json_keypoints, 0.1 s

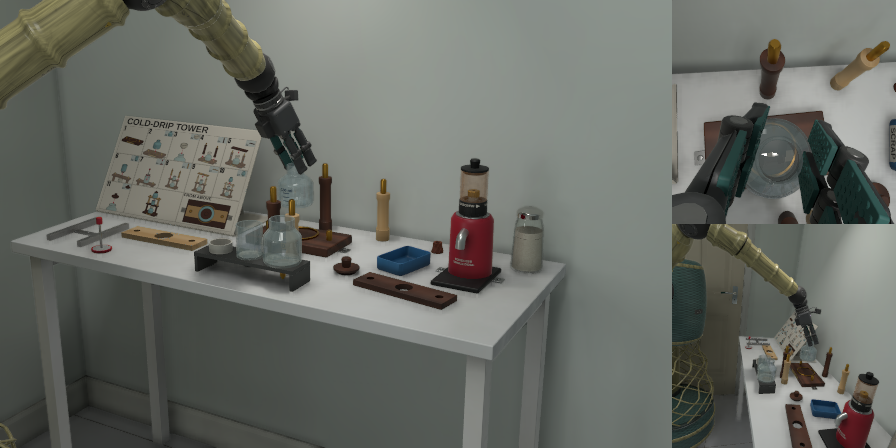R 901 -20 196, 47 9 -88, 21 -98 1, 37. Camera 123 -1739 631, 43 85 -30, 89 -45 0
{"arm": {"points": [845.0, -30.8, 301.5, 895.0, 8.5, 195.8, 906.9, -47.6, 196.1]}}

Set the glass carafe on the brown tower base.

{"arm": {"points": [846.2, -30.7, 281.7, 897.5, 5.4, 176.2, 907.8, -45.2, 176.5]}}
